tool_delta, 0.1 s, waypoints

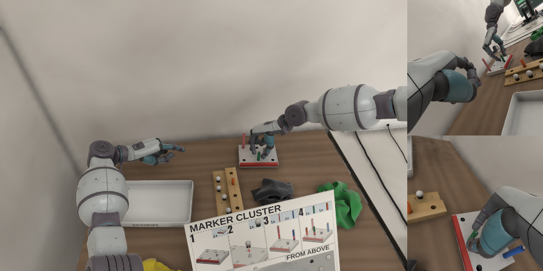R 173 865 848, -12 98 -17, -75 2 66, 10, tips 22 37 153, 23 79 155, 9 54 86. L -199 810 771, 42 87 26, -74 49 -46, 0, tips 44 -96 117, 40 -136 150, 8 -50 80. Base. Camera 931, -4 66 75, 100 6 0

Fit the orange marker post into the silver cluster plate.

R511499469500500499501t501500500i500500500m499500506 L500500500t500500500i500500500m500500500 B500500500
